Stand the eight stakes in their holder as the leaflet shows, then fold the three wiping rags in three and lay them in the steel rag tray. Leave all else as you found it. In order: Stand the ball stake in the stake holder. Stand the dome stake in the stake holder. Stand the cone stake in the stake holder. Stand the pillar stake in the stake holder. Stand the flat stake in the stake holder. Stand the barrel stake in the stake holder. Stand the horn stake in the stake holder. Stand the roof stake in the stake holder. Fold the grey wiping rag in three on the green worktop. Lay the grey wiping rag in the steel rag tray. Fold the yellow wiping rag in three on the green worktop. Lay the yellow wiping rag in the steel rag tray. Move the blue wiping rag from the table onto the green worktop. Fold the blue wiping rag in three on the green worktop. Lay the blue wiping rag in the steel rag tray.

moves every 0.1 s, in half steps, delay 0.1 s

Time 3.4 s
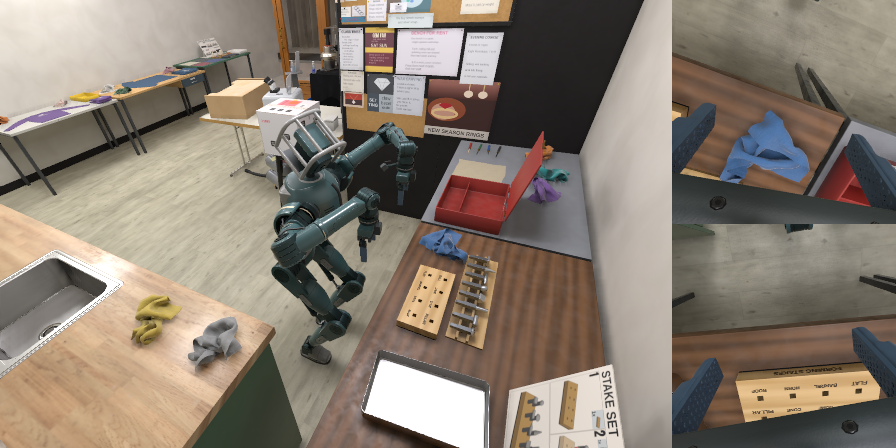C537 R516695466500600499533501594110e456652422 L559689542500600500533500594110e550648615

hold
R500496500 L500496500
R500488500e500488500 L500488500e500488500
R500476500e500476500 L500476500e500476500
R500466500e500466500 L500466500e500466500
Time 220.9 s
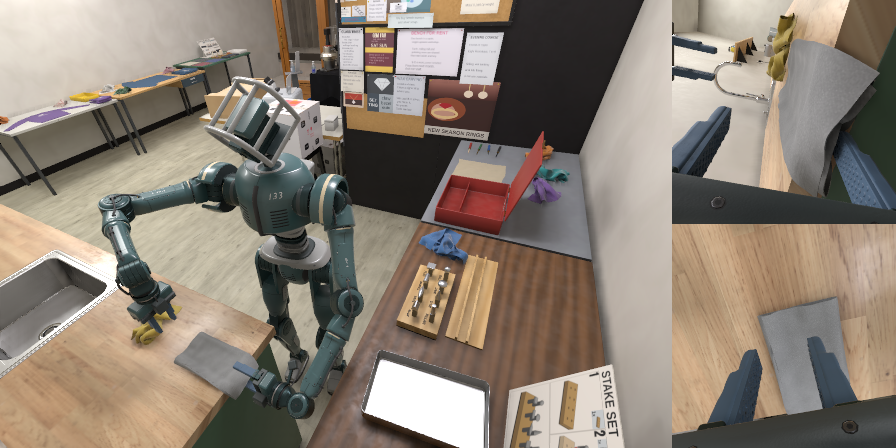C537 R360697393500600500545500589040e318631455 L414729371411504545503600498086e495692405

L499514502
L496516501
L498518500
L496518501
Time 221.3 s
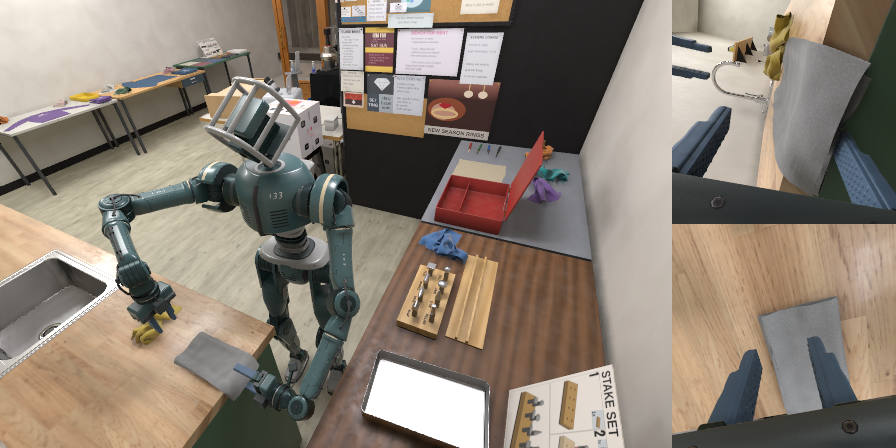C537 R360697393500600500545500589040e318631455 L413732371411504545503600498086e491693405

L496518501
L491510504
L485502508
L487496507
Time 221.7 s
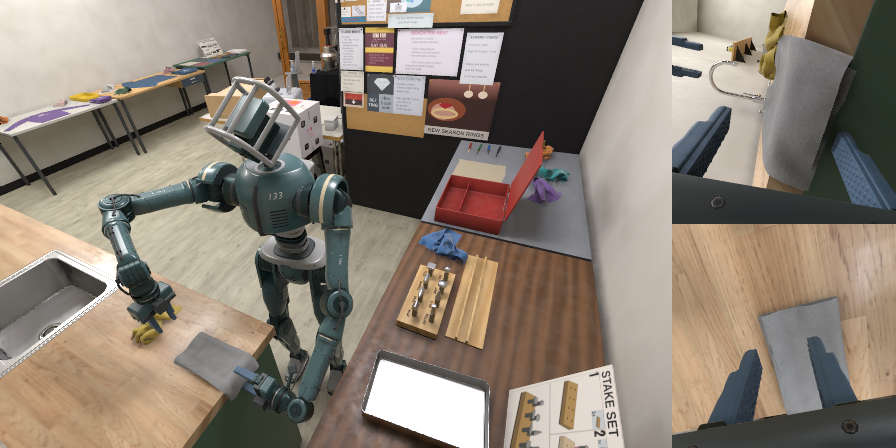C537 R360697393500600500545500589040e318631455 L412734372411503545503600499086e487693405

L491490506
L497486503
L502482500
L503480497
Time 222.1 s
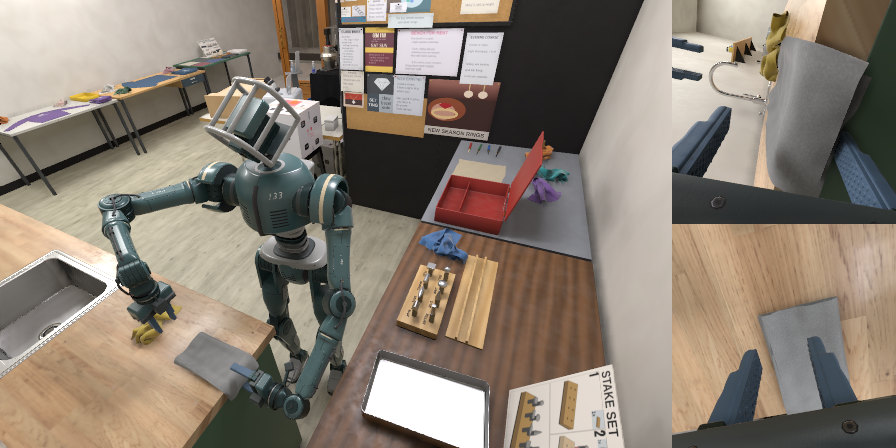C537 R360697393500600500545500589040e318631455 L410733373411504545503600498086e490694406

L505482497
L508486498
L507490496
L505494497
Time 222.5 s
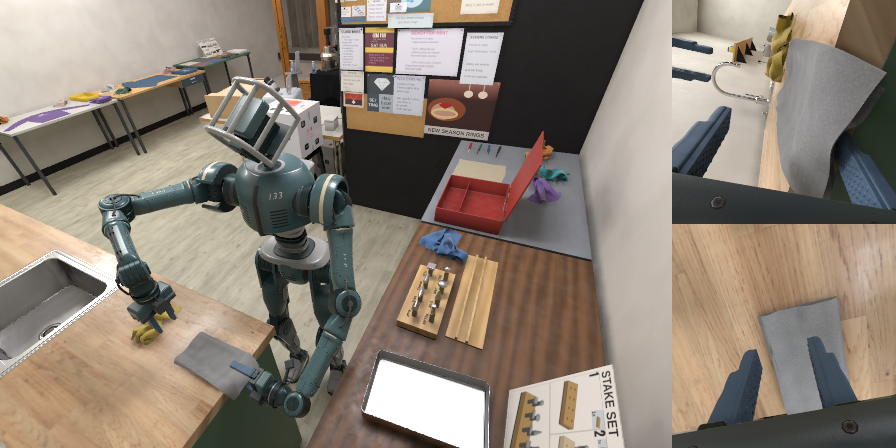C537 R360697393500600500545500589040e318631455 L411729372411504545504600498086e494693406

L502496500
L500498500
hold
hold
L502502500500500500460
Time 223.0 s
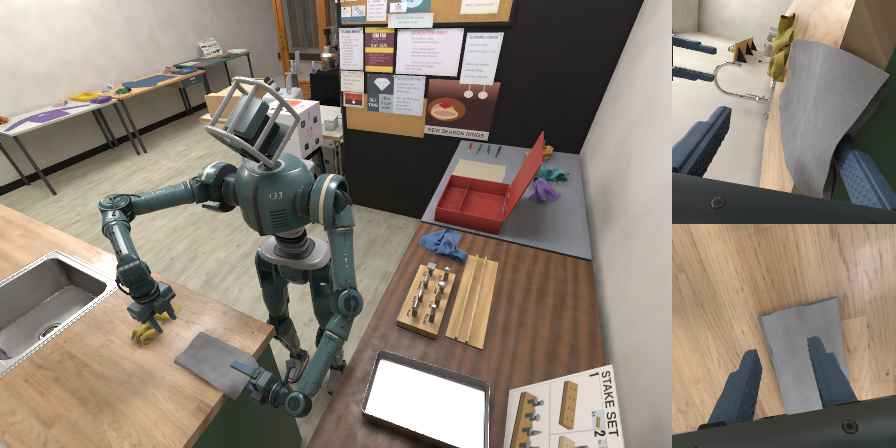C537 R360697393500600500545500589040e318631455 L412728372411504545503600498086e495693406

L505504497500500500460
L505506497500500500460
L502508500500500500460
L497510503500500500460
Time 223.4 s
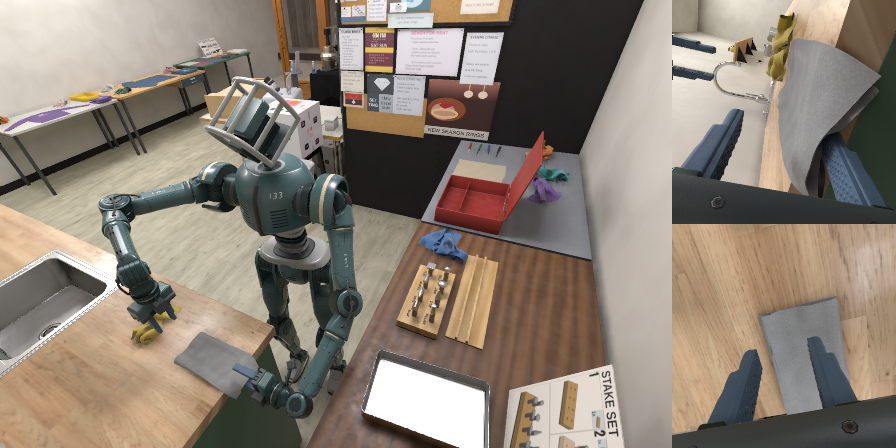C537 R360697393500600500545500589040e318631455 L413729371411504545503600498058e494693405

L493510504500500500460
L493510504500500500460
L491508504500500500462
hold
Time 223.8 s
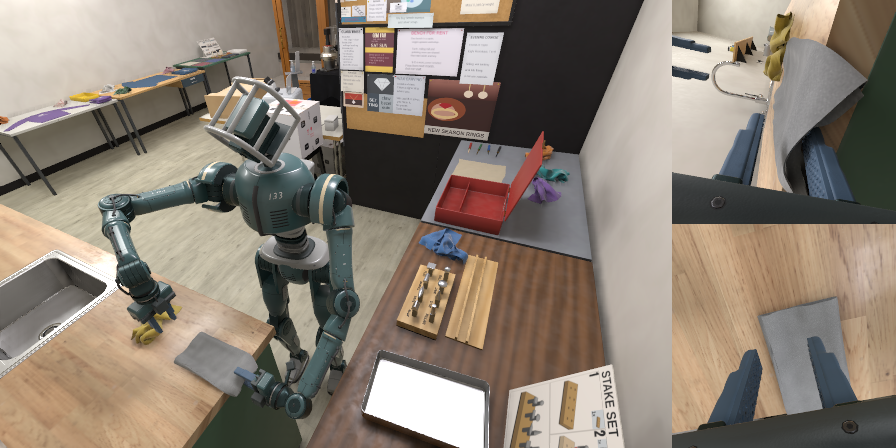C537 R360697393500600500545500589040e318631455 L412731372411504545503600498029e492694406

L496502501
hold
hold
hold
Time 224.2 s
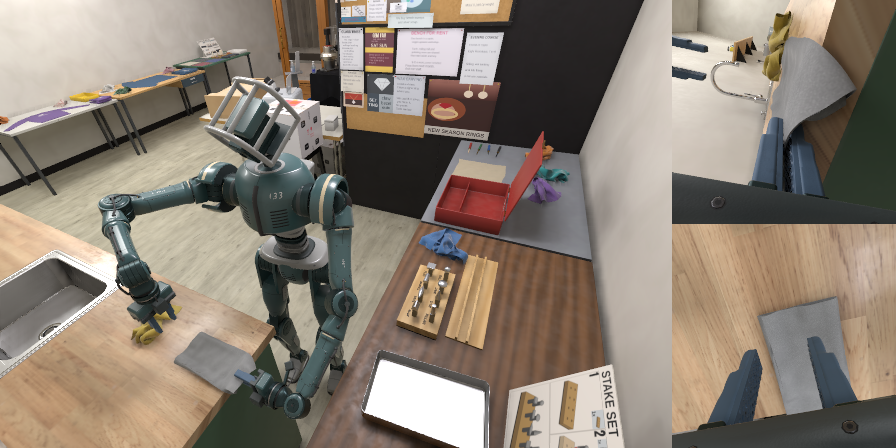C537 R360697393500600500545500589040e318631455 L411732373411504545503600499004e491694406

hold
hold
L500496500497500497500
L500490500496500493500
L499484502495500489500e539488492
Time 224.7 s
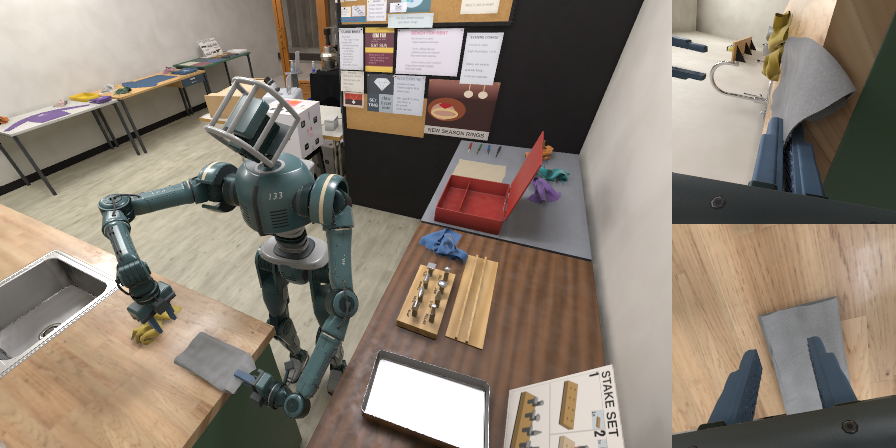C537 R360697393500600500545500589040e318631455 L411731372411506545505600497004e494693406

L499476504492500485500e545484489
L499470502489500480500
L499464502488500476500
L499460502488500474500
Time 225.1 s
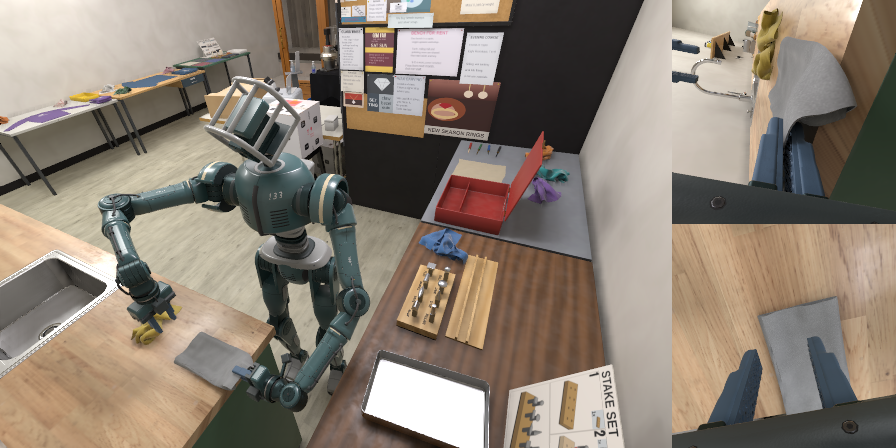C537 R360697393500600500545500589040e318631455 L410725373413521544518598491004e504689403

L499458502485500473500
L499456504485502471500
L499456504484502469500
L499456504485500471500
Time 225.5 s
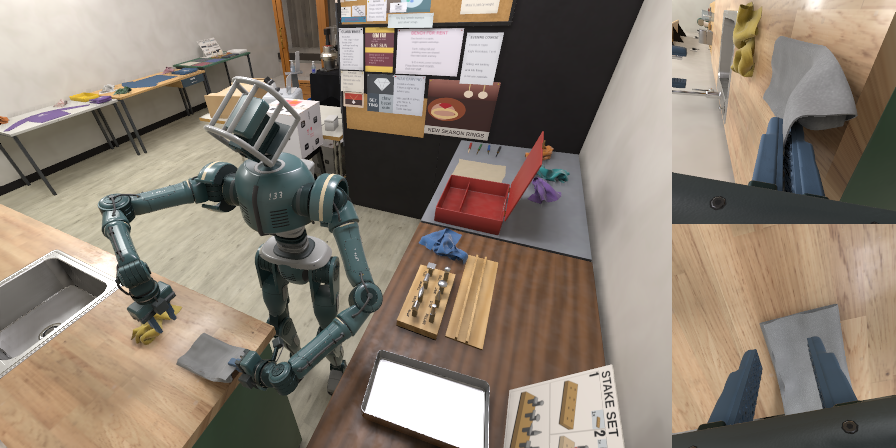C537 R360697393500600500545500589040e318631455 L410717373419541541537591481004e510681400

L499456504485500471500
L499458504485500471500e499438469
L497458505485500471500
L499458504484500469500
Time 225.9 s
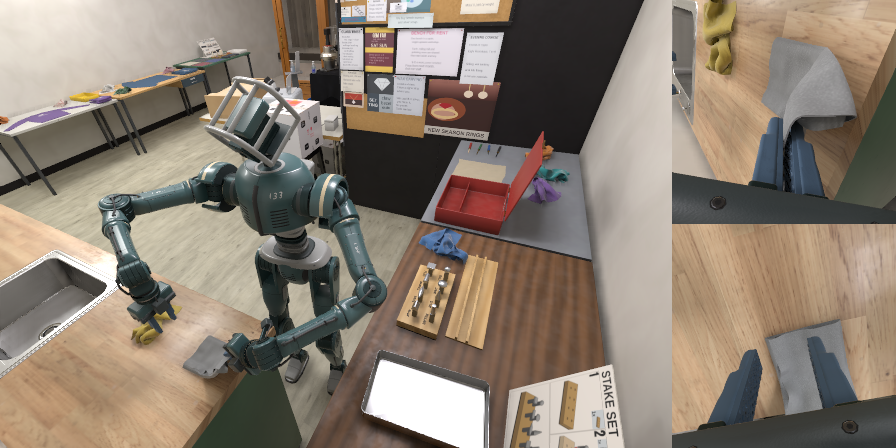C537 R360697393500600500545500589040e318631455 L409707374431563535556578471004e511669393

L499458504484502469500
L499458504484502469500
L499458506484500469500
L501458504485500471500
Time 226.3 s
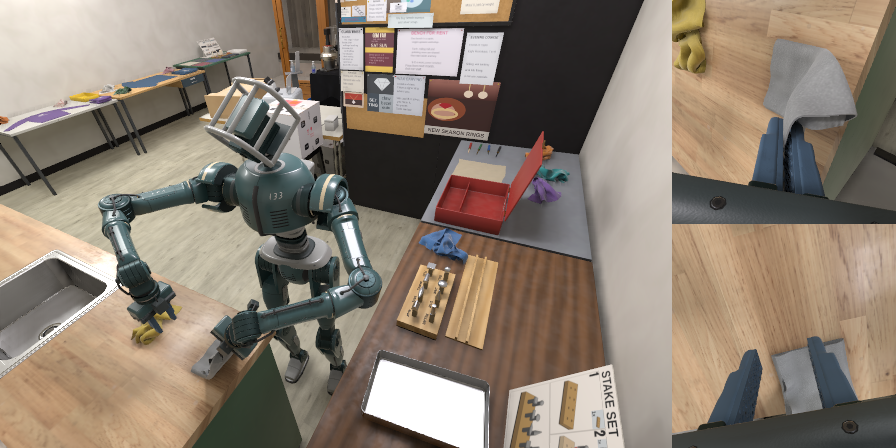C537 R360697393500600500545500589040e318632455 L409696375451583525574555462004e505653387

L503456503485500471500
L505456505484500469500
L503454505484500469500
L503458503485500471500
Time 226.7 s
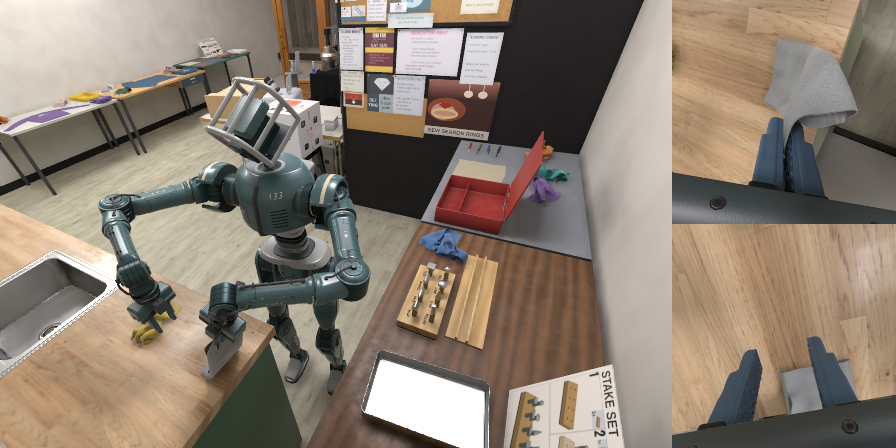C537 R360697393500600500545500589040e318632455 L409687375469594516583535458004e499645385

L505460503486500475500
L505464503488500478500
L503470503491500480500e468460504
L503476503492500483500
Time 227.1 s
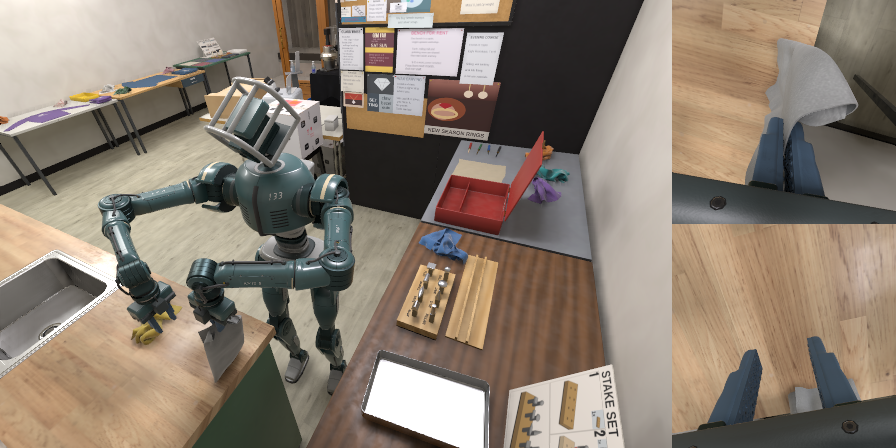C537 R360697393500600500545500589040e318632455 L410678376488599506588513455004e490635385

L502478501492500485500
L502484500493500489500
L500490502
L500496502500500498500
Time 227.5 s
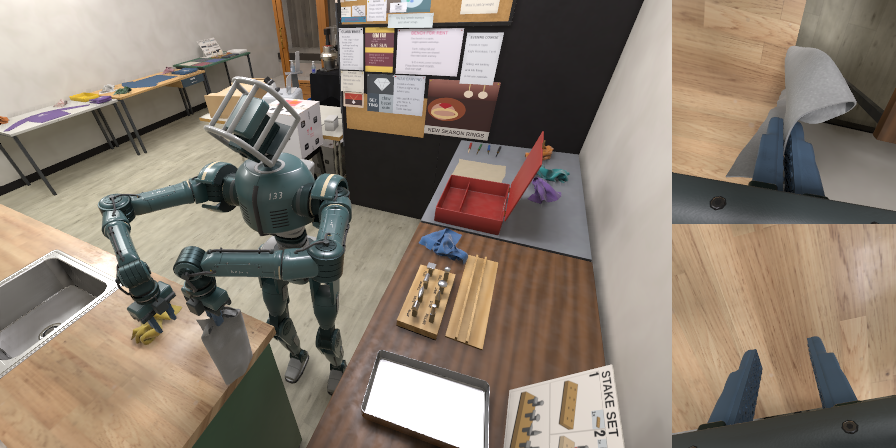C537 R360697393500600500545500589040e318631455 L411673377499600500589501455004e485629386

L500498500
hold
L500500500
hold
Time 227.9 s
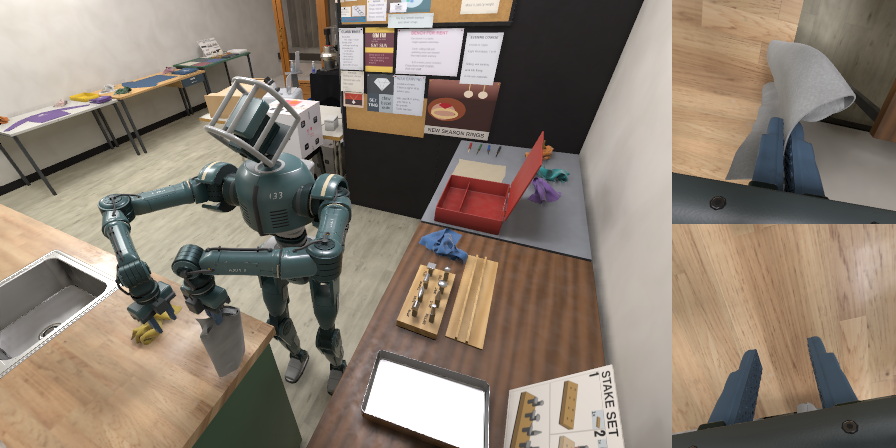C537 R360697393500600500545500589040e318631455 L411673377500600500589500455004e485628386

hold
hold
hold
hold
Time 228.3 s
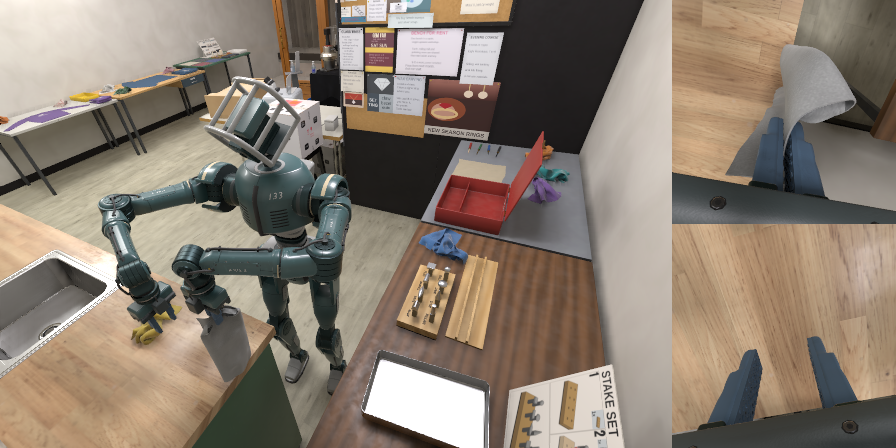C537 R360697393500600500545500589040e318631455 L411673377500600500589500455004e485628386

hold
hold
hold
hold
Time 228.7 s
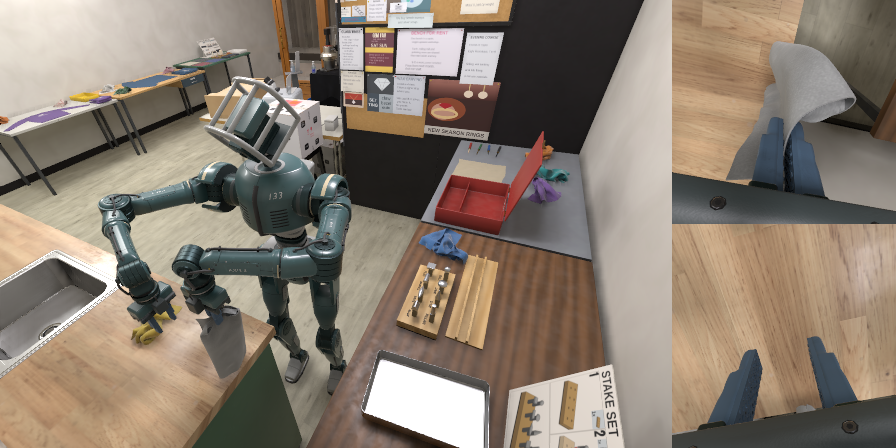C537 R360697393500600500545500589040e318631455 L411673377500600500589500455004e485628386

hold
hold
hold
hold
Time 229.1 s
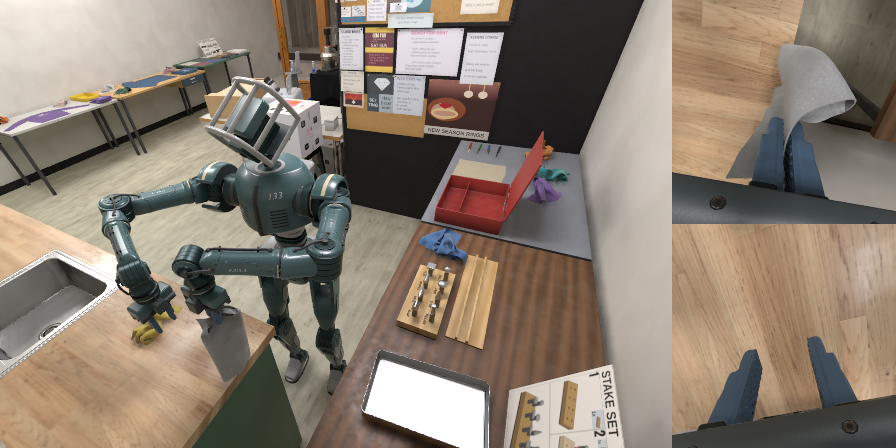C537 R360697393500600500545500589040e318631455 L411673377500600500589500455004e485628386

hold
hold
hold
hold
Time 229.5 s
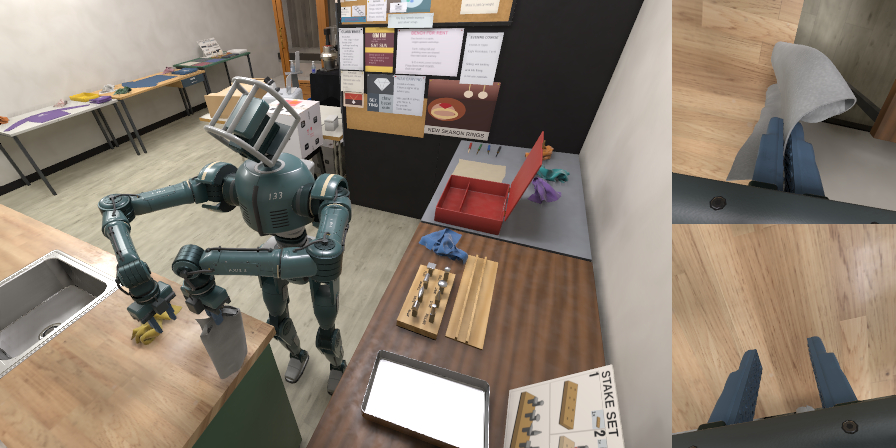C537 R360697393500600500545500589040e318631455 L411673377500600500589500455004e485628386

hold
hold
hold
hold
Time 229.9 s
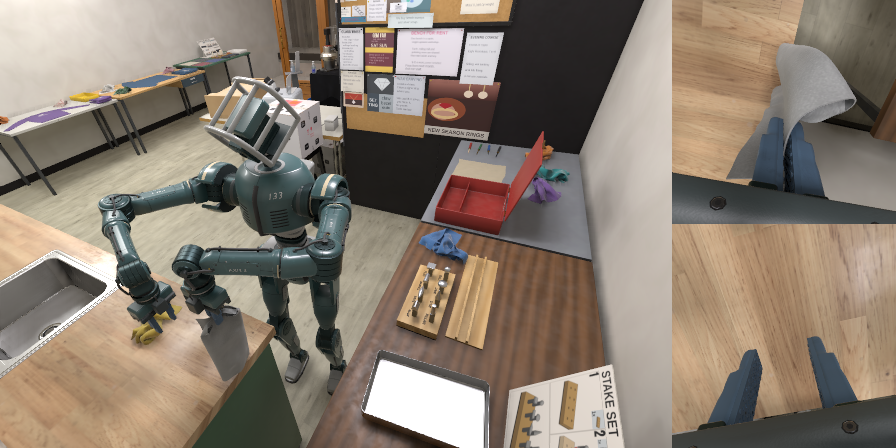C537 R360697393500600500545500589040e318631455 L411673377500600500589500455004e485628386

hold
hold
hold
hold
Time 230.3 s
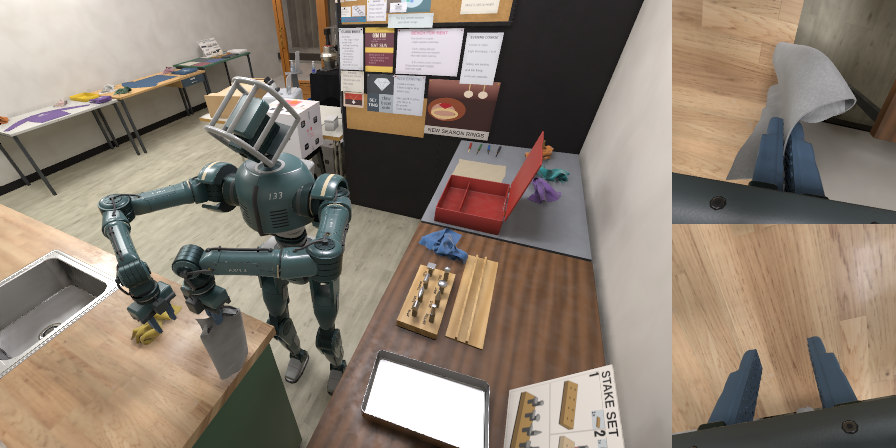C537 R360697393500600500545500589040e318631455 L411673377500600500589500455004e485628386

hold
hold
hold
L510500500
L520500497
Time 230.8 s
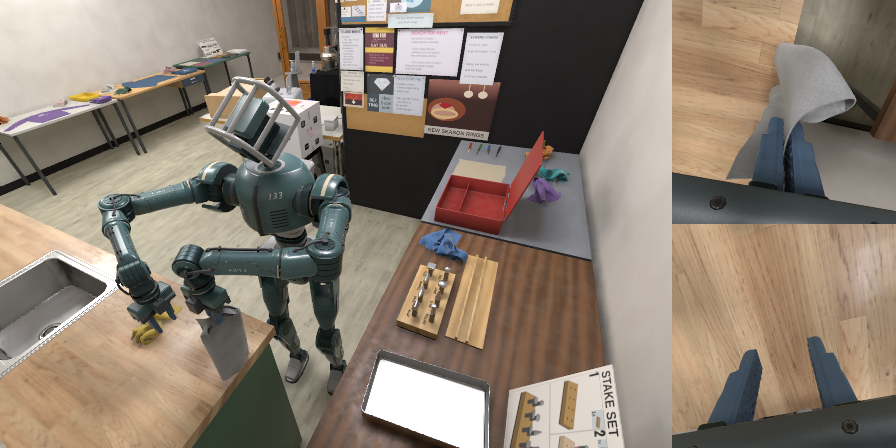C537 R360697393500600500545500589040e318631455 L411673377500600500589500455004e486628386

L528500497
L534500498500498498500
L544500495500496498500
L552500494
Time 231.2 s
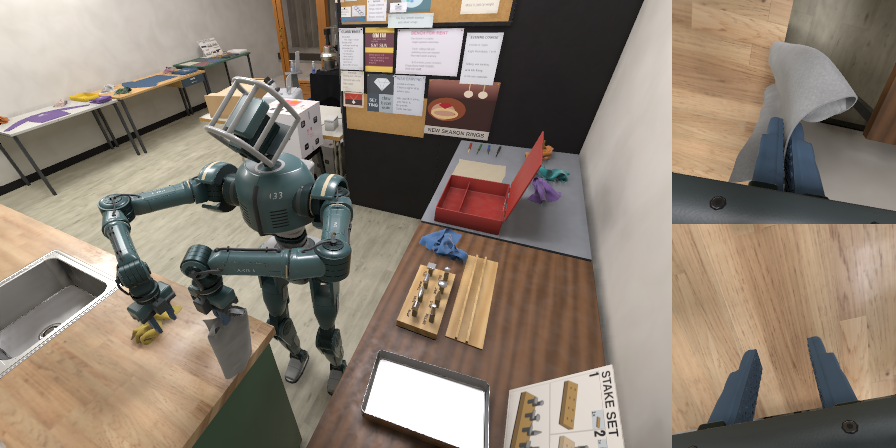C537 R360697393500600500545500589040e318631455 L417673377500600500590500455004e490629385

L560502494500498500500
L566502494500496500500
L574500492502496500500e569498512
L581500493502496500500
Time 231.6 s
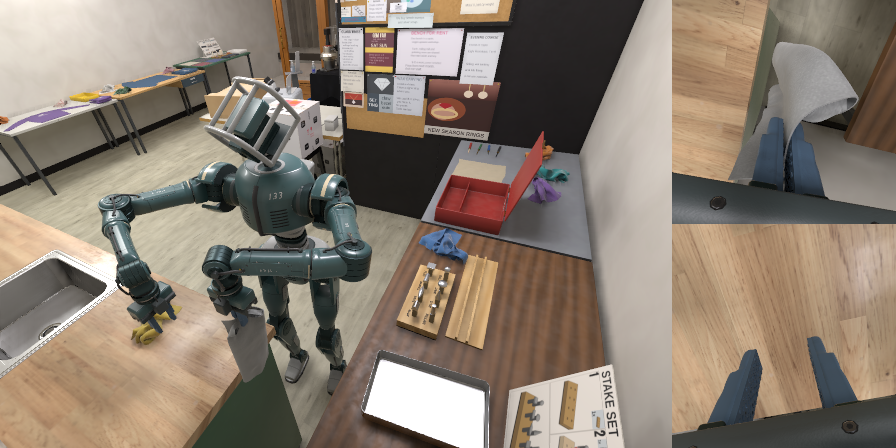C537 R360697393500600500545500589040e318631455 L432673375500600500591500458004e507630387

L583500492500496500500
L583502492500494498500
L582500490
L580500491500496500500
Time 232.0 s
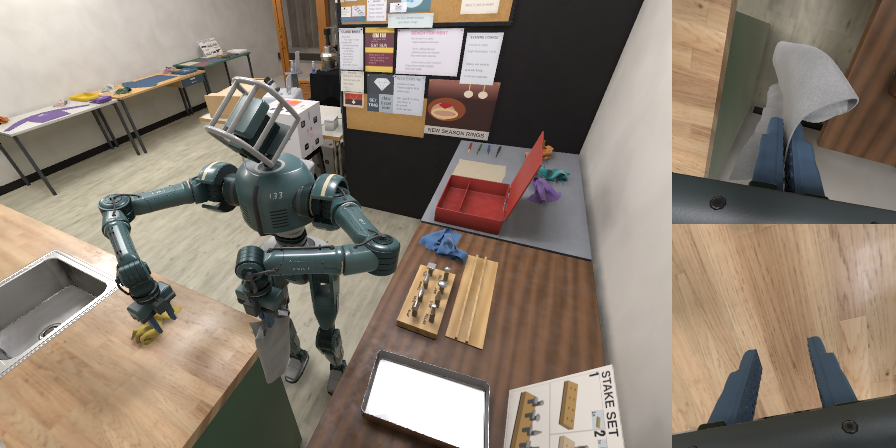C537 R360697393500600500545500589040e318631455 L448673374500600500592500461004e520631391

L580502491500496500500
L583502492500496498500
L582502490501496498500
L582504490502496500500
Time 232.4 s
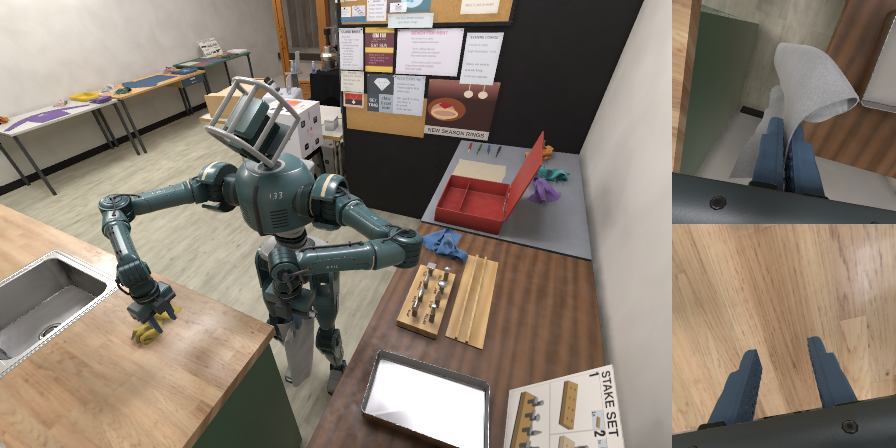C537 R360697393500600500545500589040e318631455 L469674372500600500593500464004e538634402

L580508491500496500500e555506546
L580512491e551502549
L578514491
L574514492
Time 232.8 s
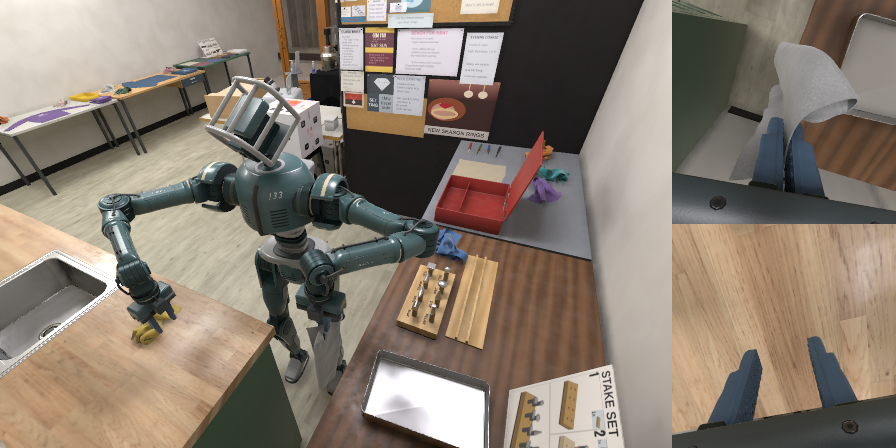C537 R360697393500600500545500589040e318632455 L487676370500600500594500466004e549636413

L570514491
L564516493
L558514494
L554512493
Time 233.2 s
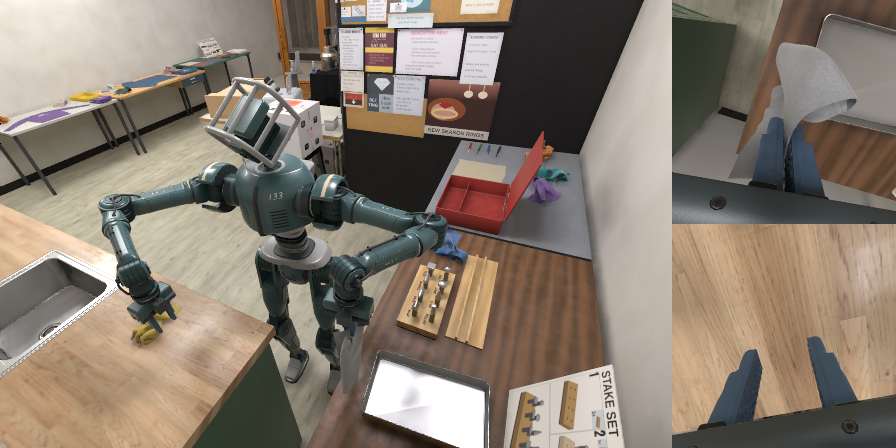C537 R360697393500600500545500589040e318632455 L500679369500600500594500466004e554638419

L548510494
L544510493
L538508495498498500500
L534508496
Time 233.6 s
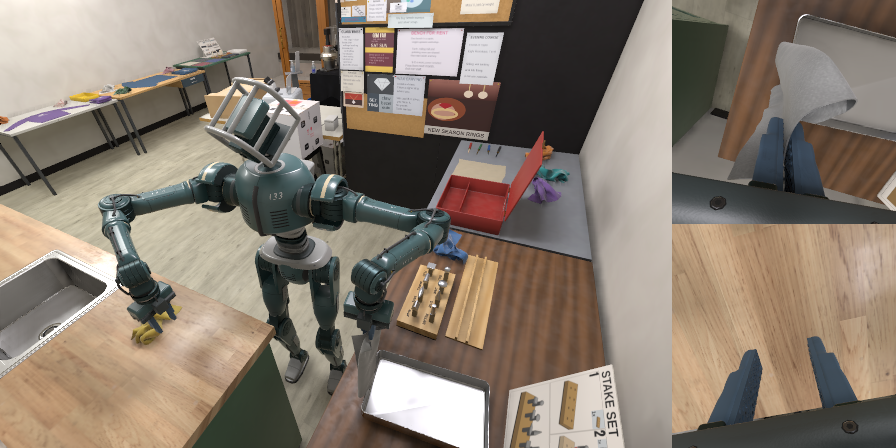C537 R360697393500600500545500589040e318632455 L512681368500600501594500466004e558639426

L528506497
L522506497
L516504498
L512502499
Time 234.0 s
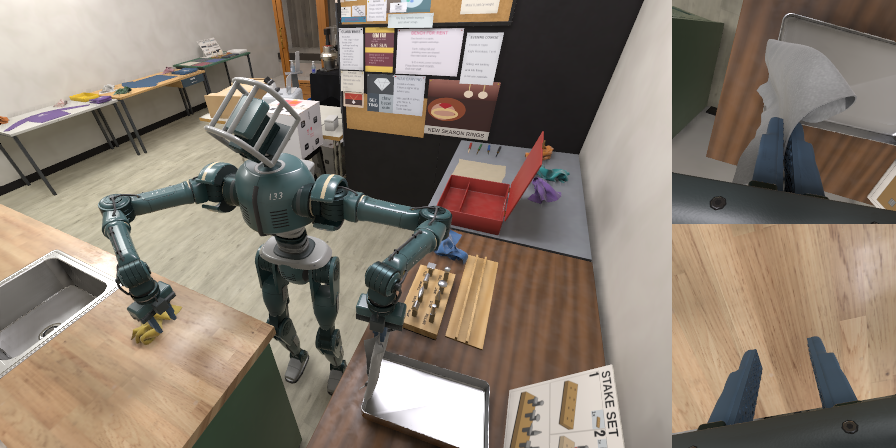C537 R360697393500600500545500589040e318632455 L518683368500600500594500467004e560640429

L508500498
hold
L500500500
hold
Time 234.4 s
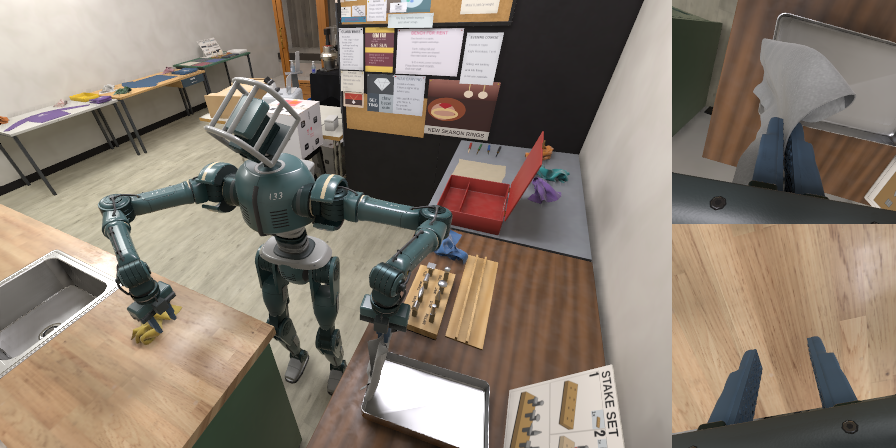C537 R360697393500600500545500589040e318632455 L520683367500600500594500467004e560640430

hold
hold
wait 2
L502494500
L502488500
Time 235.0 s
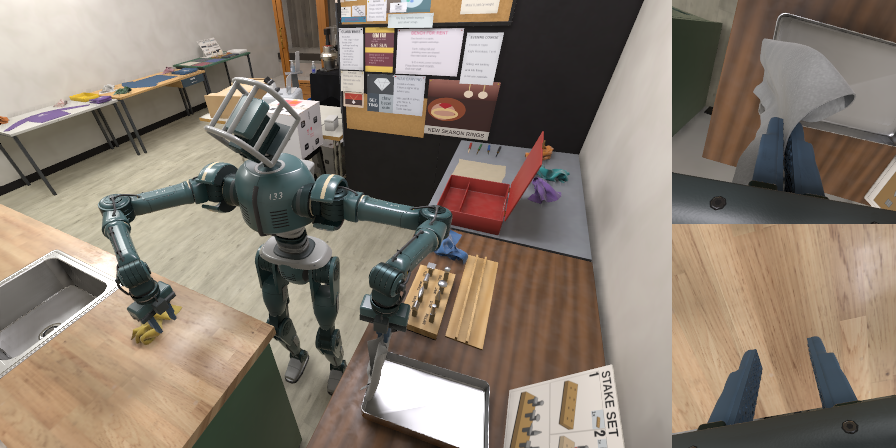C537 R360697393500600500545500589040e318632455 L520683367500600500594500467004e560640430

L502484500
L503484497
L503486497
L502488500
